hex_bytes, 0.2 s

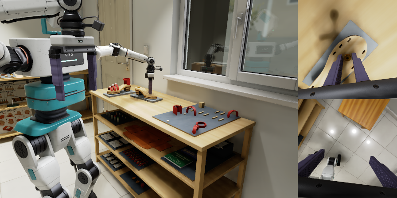R -219 153 609, 0 100 0, -42 0 -91, 128. L 16 407 1611, 0 100 0, 7 0 -100, 26. Base. Camera 472, 0 28 96, 100 -1 0

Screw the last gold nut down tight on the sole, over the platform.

80080080080080080000080080080080380B2B3CB3800800800
